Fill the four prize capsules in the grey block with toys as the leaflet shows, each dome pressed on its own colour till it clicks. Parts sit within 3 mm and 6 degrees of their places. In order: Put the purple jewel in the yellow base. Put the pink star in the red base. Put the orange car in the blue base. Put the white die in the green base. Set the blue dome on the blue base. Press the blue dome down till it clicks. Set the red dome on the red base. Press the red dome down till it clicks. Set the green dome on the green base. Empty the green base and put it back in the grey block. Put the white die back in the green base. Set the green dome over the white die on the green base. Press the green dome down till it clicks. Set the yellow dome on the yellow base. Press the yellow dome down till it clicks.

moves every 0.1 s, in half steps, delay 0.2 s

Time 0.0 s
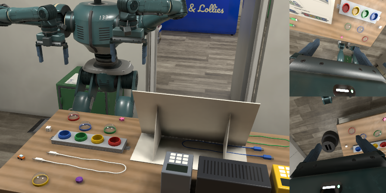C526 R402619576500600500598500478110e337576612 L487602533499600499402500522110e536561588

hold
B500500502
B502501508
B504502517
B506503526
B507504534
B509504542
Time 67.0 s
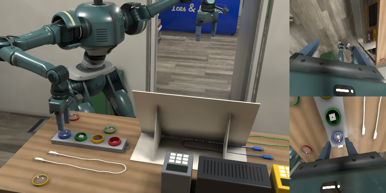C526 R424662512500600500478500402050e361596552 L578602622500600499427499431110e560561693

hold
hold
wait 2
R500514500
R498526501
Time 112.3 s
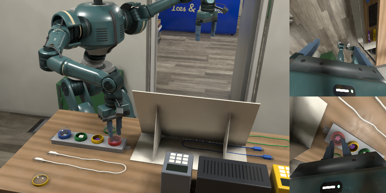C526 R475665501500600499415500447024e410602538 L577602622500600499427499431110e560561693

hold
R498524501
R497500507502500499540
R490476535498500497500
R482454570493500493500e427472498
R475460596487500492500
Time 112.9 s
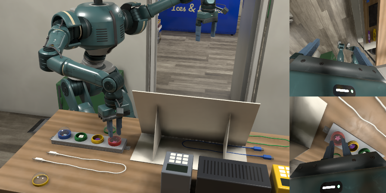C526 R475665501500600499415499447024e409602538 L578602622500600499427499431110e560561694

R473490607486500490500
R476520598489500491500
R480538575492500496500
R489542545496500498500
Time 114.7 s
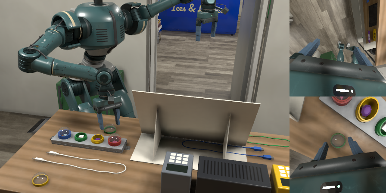C526 R467674530508599487415500447064e389604540 L578602621500600499427499431110e560561693

R498504501
hold
R500500500500500500497
hold
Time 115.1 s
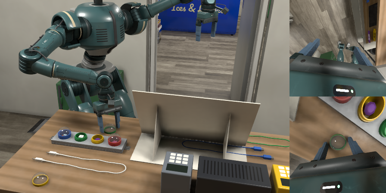C526 R467677530508599487415500447064e389605540 L578602621500600499427499431110e560561693

R500500500500500500497
hold
R500500500500500500497
hold
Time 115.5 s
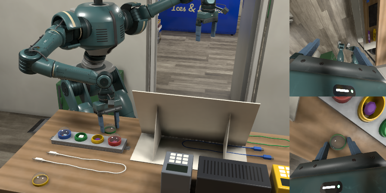C526 R467677530508599487415500447058e389605540 L578602621500600499427499431110e560561693

R500500500500500500497
hold
R500500500500500500497
hold
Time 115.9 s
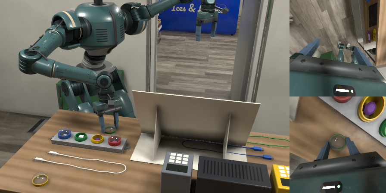C526 R467677530508599487415500447052e389605540 L578602621500600499427499431110e560561693

R500500500500500500497
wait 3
R499482498500498500500
R498460497500496500500
R488434489500486500500
R474420479500472500500
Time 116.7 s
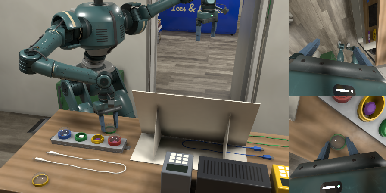C526 R467676530508599487415500447050e389605540 L578602621500600499427499431110e560561693

R446430459501458502500
R424450440501450502500e431470522
R414480432502452499500
R418504437502458499500
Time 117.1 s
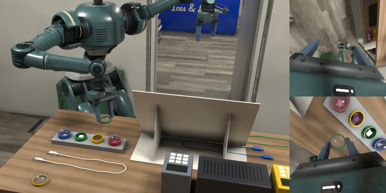C526 R461661525510599489427500432050e381599541 L578602622500600499427499431110e560561693

R431524447500470500500
R450536461498482501500
R471536478
R486530490
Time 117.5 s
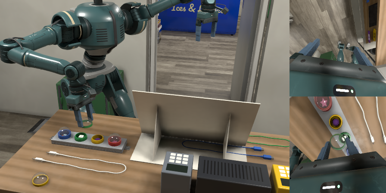C526 R444660512514599493450501413050e369597547 L578602621500600499427499431110e560561693

R498516497
hold
hold
hold
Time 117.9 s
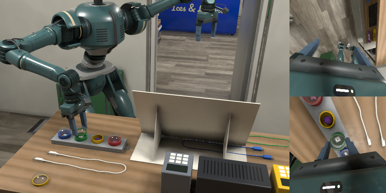C526 R440667509513599493453500412050e368598547 L578602621500600499427499431110e560561693

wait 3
R502504499
R502508499
hold
hold
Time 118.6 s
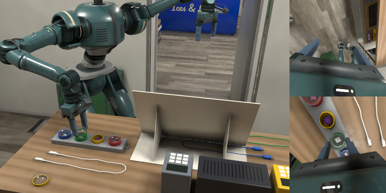C526 R441667509513599493453500412050e368598547 L578602622500600499427499431110e560561693

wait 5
R500502500
R500504500
hold
hold
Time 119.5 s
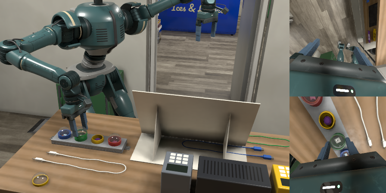C526 R441668509513599493453500412050e368598547 L578602621500600499427499431110e560561693

hold
R498502501
hold
R499502498
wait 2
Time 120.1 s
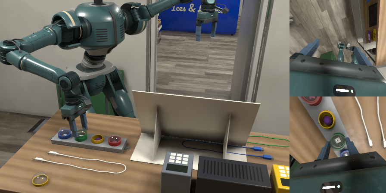C526 R441668509513599493453500412050e368598547 L578602621500600499427499431110e560561693

hold
R501506502
R501510502
R500508500
hold
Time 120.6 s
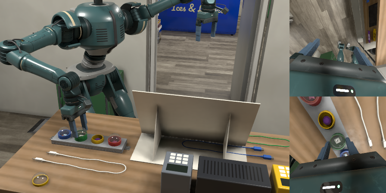C526 R441669509513599493453500412050e368599547 L578602622500600499427499431110e560561693

hold
hold
hold
R498482501
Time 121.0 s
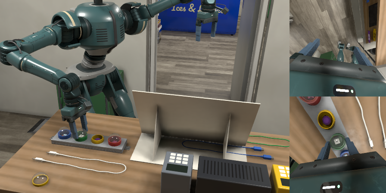C526 R441670509513599493453500412050e368599547 L578602621500600499427499431110e560561693

R496462508
R479448530
R462446554
R444462578
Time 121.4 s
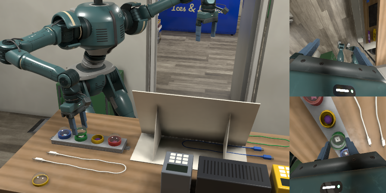C526 R440665510513599493453500412050e367598547 L578602621500600499427499431110e560561693

R435486591
R435514591
R445538580
R459556558
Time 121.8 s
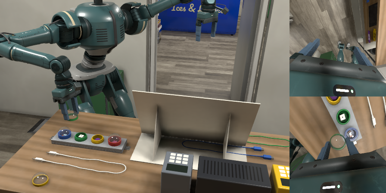C526 R428659527513599492453499412050e353594558 L578602622500600499427499431110e560561693

R476560533
R488550515
R496536505
R501524502
